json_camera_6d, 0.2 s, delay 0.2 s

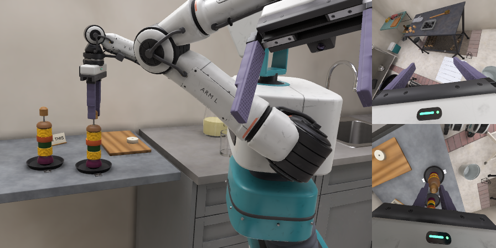R -308 -34 1266, -6 97 25, -9 24 -97, 35. L 119 -25 407, -30 80 -53, -78 12 62, 128. Base. Camera 494, 6 -97 -25
{"right": {"position": [-0.308, -0.034, 1.266], "rotation": [0.994, 0.085, -0.072, -0.091, 0.241, -0.966], "gripper": 0.035}, "left": {"position": [0.119, -0.025, 0.407], "rotation": [-0.553, -0.593, -0.585, -0.778, 0.117, 0.617], "gripper": 0.128}, "base": [0.000, 0.000, 0.000]}

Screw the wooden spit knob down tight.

{"right": {"position": [-0.308, -0.034, 1.266], "rotation": [0.979, 0.106, -0.171, -0.192, 0.230, -0.954], "gripper": 0.012}, "left": {"position": [0.119, -0.025, 0.407], "rotation": [-0.553, -0.593, -0.585, -0.778, 0.117, 0.617], "gripper": 0.128}, "base": [0.000, 0.000, 0.000]}
